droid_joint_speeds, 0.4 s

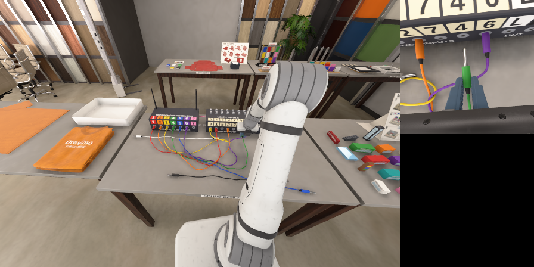R joints 23 25 112 10 25 -21, 577 -204 913, 32 -6 -95, -19 -98 0, 12. Torso joints 452. Base. Camera 7 139 1490, 73 -10 -68, -13 -99 0

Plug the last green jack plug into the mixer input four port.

[-0.01, 0.09, -0.06, 0.01, -0.03, 0.00, 1.00, 0.000, 0.000, 0.000, 0.000]
